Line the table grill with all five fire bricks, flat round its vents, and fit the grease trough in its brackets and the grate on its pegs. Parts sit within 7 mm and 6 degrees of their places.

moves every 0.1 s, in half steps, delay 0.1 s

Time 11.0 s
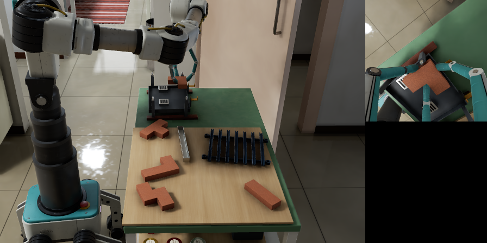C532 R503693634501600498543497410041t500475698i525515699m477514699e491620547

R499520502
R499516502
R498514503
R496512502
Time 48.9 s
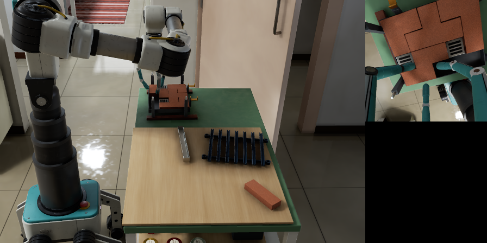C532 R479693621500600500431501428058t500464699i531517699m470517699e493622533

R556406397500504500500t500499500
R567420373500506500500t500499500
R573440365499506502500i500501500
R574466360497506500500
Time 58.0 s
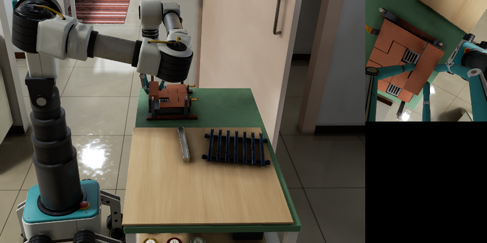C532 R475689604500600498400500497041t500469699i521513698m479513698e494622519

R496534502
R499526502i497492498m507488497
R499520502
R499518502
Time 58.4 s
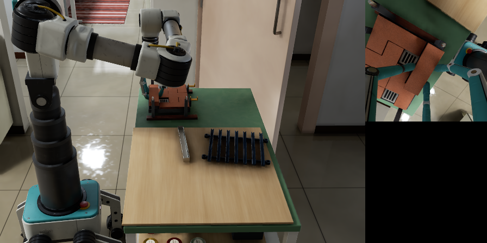C532 R475695604500600498400500497041t500468699i521513698m479513698e493625519

R497516500
R499516502
R499514502
hold
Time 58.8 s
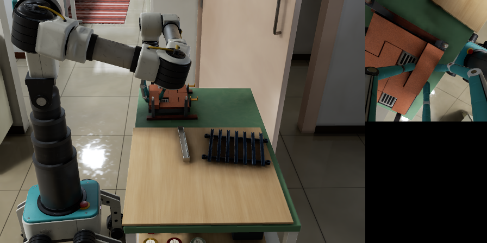C532 R475698604500600498400500497041t500468699i521513698m479513698e492626519

hold
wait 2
R496500502t500507499i499496500m503494499
Rt500499500i500500501m500500501
Ri501500500m499500500
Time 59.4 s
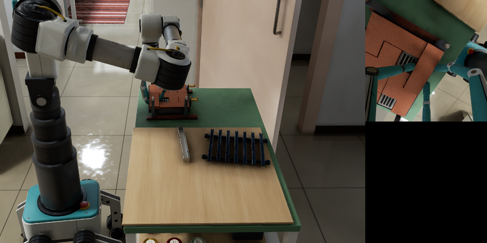C532 R475699604500600498400500497042t500468699i522513699m479514699e492627519

Rt500499500i501501500m498501500
R499492502t500499500i502501499m497502500
R499482502t500498500i503502500m497502500
R500456500t500497500i503501500m497502500
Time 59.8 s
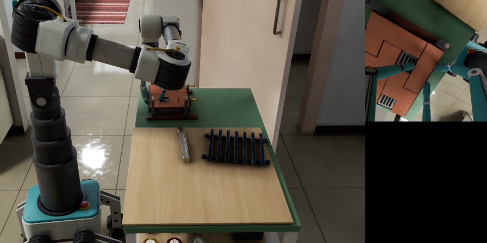C532 R475698604500600498400500497047t500465699i523514699m477515699e492626519

R500432497t500503500i500499501m500498501
R506412482t500505500m501498501
R515406461
R530418425500498500500t500505500
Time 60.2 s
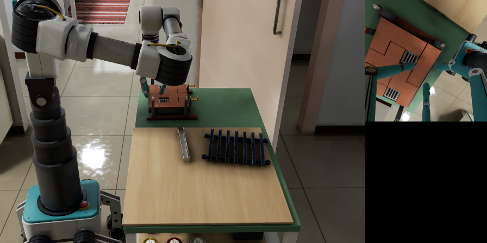C532 R476687603500600498400500497045t500468699i524514699m476514700e494620517

R544440393500496500500t500502500i498499500m502499500
R554468370t500506499i492496498m508495498
R560492359500496500500t500501500i499499500m501499500
R561518355502496501500t500501500i502501500m498501500
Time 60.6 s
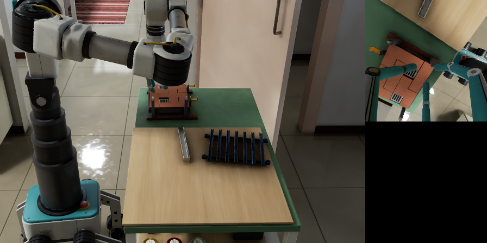C532 R484678585501600499400501495035t500473699i519511698m481511699e490615495

R561538355
R561558355500496500500
R558570358500496500500
R554572370e422506395
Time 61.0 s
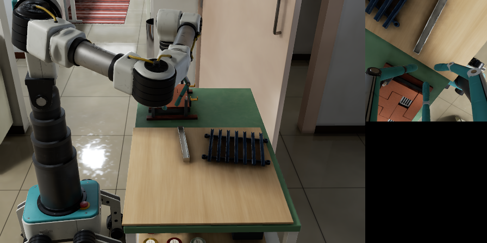C532 R495685560500600500400500493041t500473699i523513699m477513699e477617470

R546562387500498500500
R532542422498498499500
R518526453
R506510482
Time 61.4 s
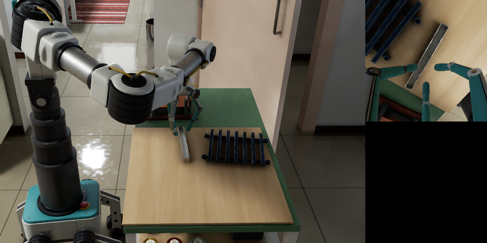C532 R502695542500600500400500491041t500473699i523513699m477513699e468617460

hold
hold
hold
R500504503
R500510503
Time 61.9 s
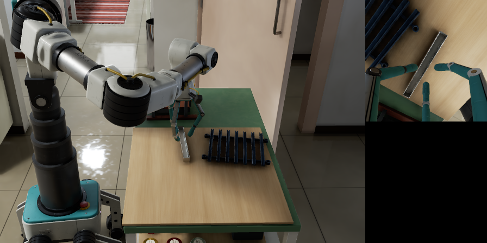C532 R503696540500600500400500491041t500473699i523513699m477513699e468617459

R500522503
R500528503501500498500
R500532503
R499532502t500502500i498499500m502499500
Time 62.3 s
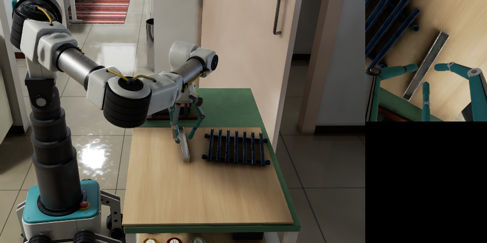C532 R503700540500600500400500491041t500473699i523513699m477513699e468619460

R498524503t500508500i494496500m507496500
R498516503t500511500i490494500m510494500
R498508503t500511500i490494500m510494500
Rt500501499i498499499m502498499
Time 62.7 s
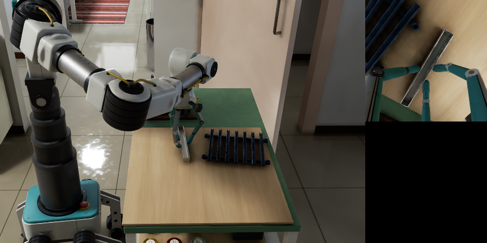C532 R503704541500600500400500491027t500480700i517510700m483510700e468621460

R497502500t500505497i495496497m505495497
Ri496495497
Rt500508498i494494498m507494498
hold
